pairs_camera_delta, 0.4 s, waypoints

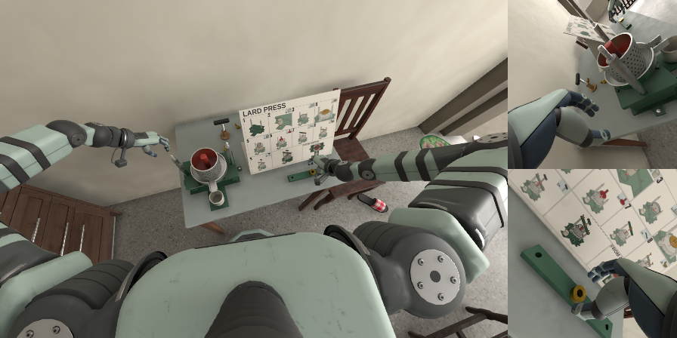R 270 1 765, -1 43 90, -25 -88 41, 50, tips 13 8 104, 20 71 106, 5 71 105, -8 34 56. L -363 -68 660, 0 42 91, -78 57 -27, 35, tips 12 -15 105, 20 -63 105, 6 -63 105, -8 -34 56. Base. Head -8 64. Camera 738, 0 -43 -90

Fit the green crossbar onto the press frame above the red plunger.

R: position x=+1 y=+2 z=+5 grip=-1 thumb thumb_x=+0 thumb_y=+2 thumb_z=+0 index index_x=+0 index_y=+0 index_z=+0 middle middle_x=+0 middle_y=+0 middle_z=+0 ring ring_x=+0 ring_y=+0 ring_z=+0 | L: position x=-2 y=+1 z=+0 rotation rx=-0.2 ry=+0.1 rz=+0.2 grip=-1 thumb thumb_x=+0 thumb_y=+0 thumb_z=+0 index index_x=+0 index_y=+0 index_z=+0 middle middle_x=+0 middle_y=+0 middle_z=-1 ring ring_x=+0 ring_y=+0 ring_z=+0 | base forward=+0 left=+0 turn_left=+0.0 | head pan=+0.0 tilt=-0.1
